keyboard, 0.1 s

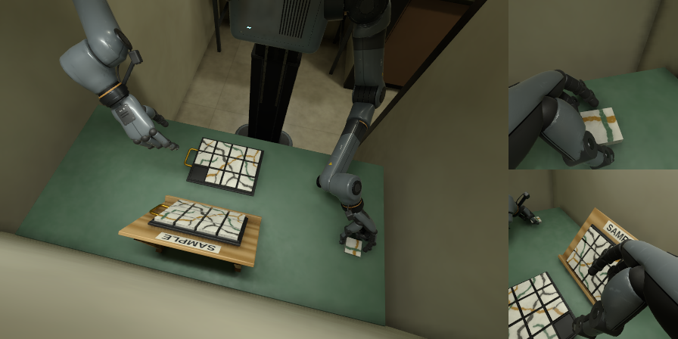R -204 547 349, 37 91 19, 36 4 -93, 42, tips 17 6 124, 27 86 125, 6 44 75, -13 40 66. L 375 807 113, -18 80 -57, -98 -7 20, 41, tips 17 -7 124, 27 -85 125, 6 -44 74, -13 -40 66. Base. Camera 825, 5 91 42, 100 -5 0

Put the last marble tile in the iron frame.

R> x1 L> f2 x6 thumb 0 -2 0 middle 0 0 1 ring 0 0 1
